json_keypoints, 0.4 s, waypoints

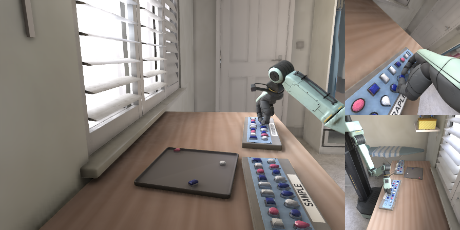R 498 -304 38, 0 0 -100, 26 -97 0, 3, tips 22 39 129, 24 69 131, 8 53 81, -14 50 71. Base. Camera 534 831 333, 31 -93 -22, -95 -31 -3
{"arm": {"points": [498.0, -304.4, 157.7, 495.0, -292.9, 37.8, 501.0, -315.0, 37.7], "thumb": [22.2, 39.0, 129.0], "index": [24.3, 69.0, 130.9], "middle": [8.1, 53.0, 80.7], "ring": [-13.6, 50.4, 71.3]}, "base": [0.0, 0.0, 0.000]}

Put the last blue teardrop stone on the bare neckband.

{"arm": {"points": [498.4, -303.7, 151.9, 495.7, -292.8, 31.9, 500.9, -314.0, 31.9], "middle": [8.0, 53.3, 80.9], "ring": [-13.5, 49.8, 71.4]}, "base": [0.1, 0.0, 0.000]}
